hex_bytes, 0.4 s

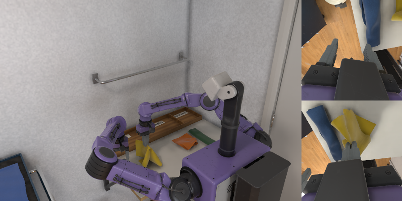R -55 858 1168, -3 100 -4, 82 5 56, 2. L -181 849 1023, 0 100 0, 98 0 17, 64. Base. Camera 1001, -1 45 89, 100 3 0

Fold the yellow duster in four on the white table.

7D487E77D7EA6719AEFE580080080080080080052A800800800
